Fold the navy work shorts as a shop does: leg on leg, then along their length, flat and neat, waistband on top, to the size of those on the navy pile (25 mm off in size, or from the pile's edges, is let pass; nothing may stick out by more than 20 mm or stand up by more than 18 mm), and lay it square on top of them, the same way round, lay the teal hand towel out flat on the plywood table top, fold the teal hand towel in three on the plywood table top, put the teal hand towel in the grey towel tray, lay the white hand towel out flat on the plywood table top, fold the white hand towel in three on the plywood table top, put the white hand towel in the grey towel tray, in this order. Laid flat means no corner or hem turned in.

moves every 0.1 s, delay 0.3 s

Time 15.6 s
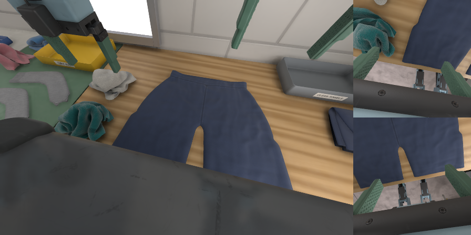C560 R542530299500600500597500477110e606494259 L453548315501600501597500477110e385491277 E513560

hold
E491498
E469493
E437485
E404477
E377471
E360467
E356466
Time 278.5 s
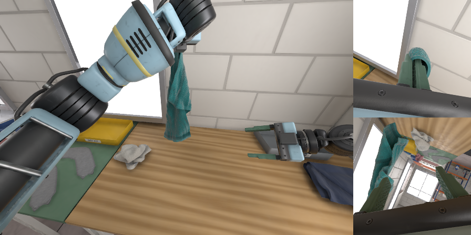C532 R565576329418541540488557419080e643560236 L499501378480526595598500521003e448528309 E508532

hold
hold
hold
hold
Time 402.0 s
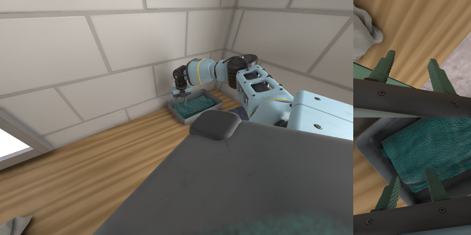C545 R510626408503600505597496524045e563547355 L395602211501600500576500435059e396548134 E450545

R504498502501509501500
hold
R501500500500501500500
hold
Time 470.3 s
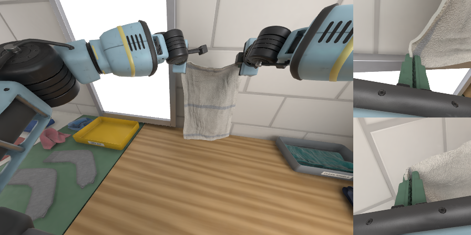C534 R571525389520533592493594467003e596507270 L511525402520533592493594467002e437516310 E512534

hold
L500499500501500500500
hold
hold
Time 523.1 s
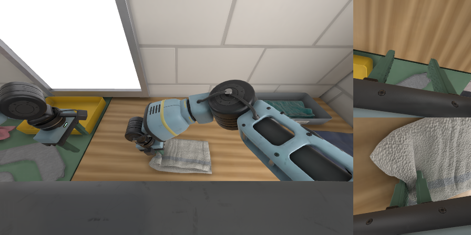C552 R483642304527596499596473495013e537553300 L411604302500600500500500400060e359541246 E500552

R504490500500500499500
R506483500500500498500
R506476500499500497500
R507473499499500497500
R508474499500500497500
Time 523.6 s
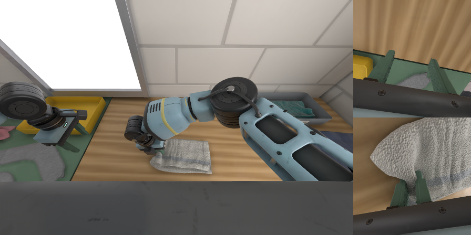C552 R483640304528596499596472495012e537552301 L411604302500600500500500400060e359541246 E500552

R509474499500500497500
R510475500499500497500
R509480500499500497500
R507487499
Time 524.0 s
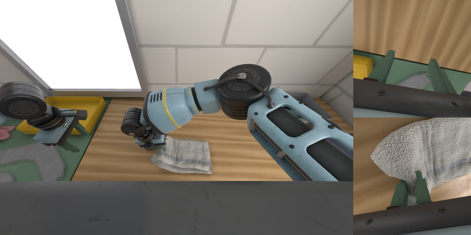C552 R487628304532595499594468495012e539545302 L411604302500600500500500400060e359541246 E500552

R504494500
R501498500
hold
hold
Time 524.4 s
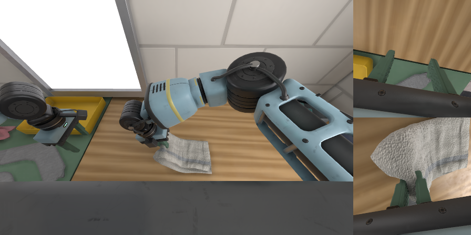C552 R490620304535594498593465495012e542539303 L411604302500600500500500400060e359541246 E500552

hold
R504493500500500499500
R509485499500500498500
R514476499500501497500
R517472499500500496500
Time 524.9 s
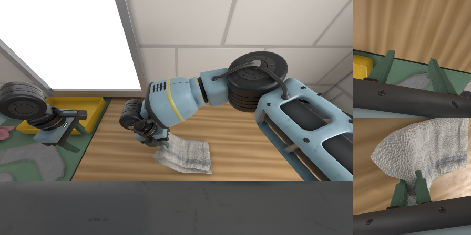C552 R490620303535593498593464495012e543539303 L411604302500600500500500400060e359541246 E500552

R519470499500500496500
R520471499499500496500
R522472500499500496500e516478499
R522473500500500496500
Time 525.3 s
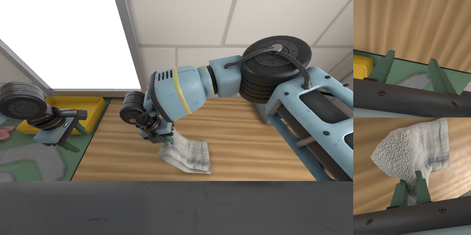C552 R496610303539592498592461495012e547533303 L411604302500600500500500400060e359541246 E500552

R523473499500500497500
R524473499499500497500
R525474500499501497500
R525476500500500496500
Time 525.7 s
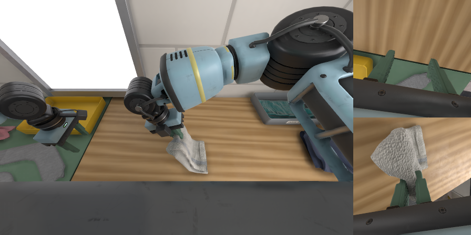C552 R505599303543590498590457495012e554524303 L411604302500600500500500400060e359541246 E500552

R526477500500500496500e518479493
R526478500500500497500e518471489
R527478502500500497500e520474488
R528479505499500497500e522484491
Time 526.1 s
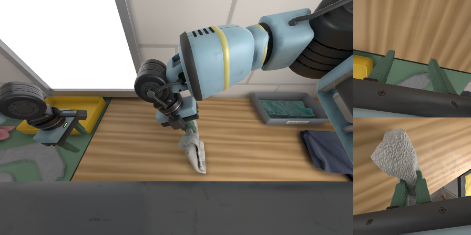C552 R515588303547588498588453495012e564517302 L411604302500600500500500400060e359541246 E500552

R529481507499500497500e523487491
R528479510500500498500e520477485
R530483511500500497500e518482487
R529485513500500497500e520490490
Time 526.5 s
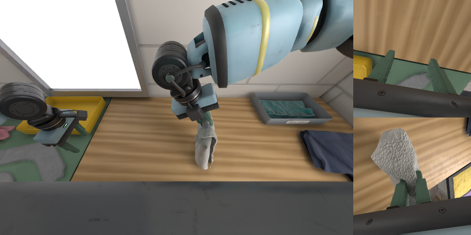C552 R529577304550586497586450495012e573507297 L411604302500600500500500400060e359541246 E500552

R528488514500499498500
R528490516
R528491517500498499500
R528492519500498499500
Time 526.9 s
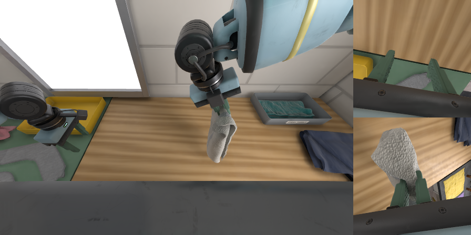C552 R540571309552585497585448495012e582500292 L411604302500600500500500400060e359541246 E500552

R528494521500497499500
R526495522e516501494
R521497518500498499500e511500495
R514498513
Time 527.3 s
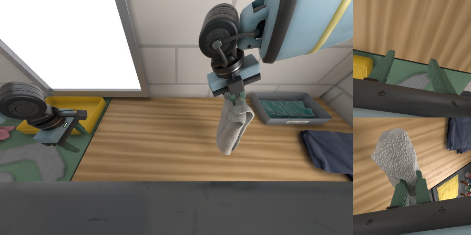C552 R553567317553585499585447497012e592501289 L411604302500600500500500400060e359541246 E500552

R507499507
hold
hold
hold
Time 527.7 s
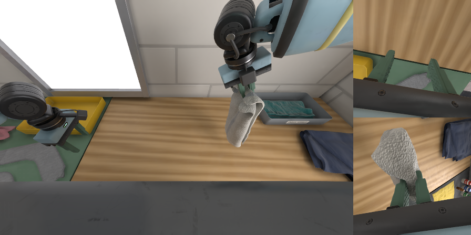C552 R561566324553585500585447499012e598502288 L411604302500600500500500400060e359541246 E500552

hold
R500500500
hold
hold
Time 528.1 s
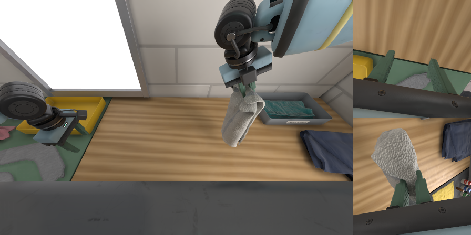C552 R561566324553585500584447499012e598502287 L411604302500600500500500400060e359541246 E500552

hold
hold
hold
hold
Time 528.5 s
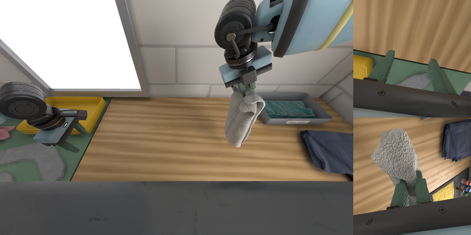C552 R561566324553585500585447499012e598502287 L411604302500600500500500400060e359541246 E500552

hold
hold
hold
hold
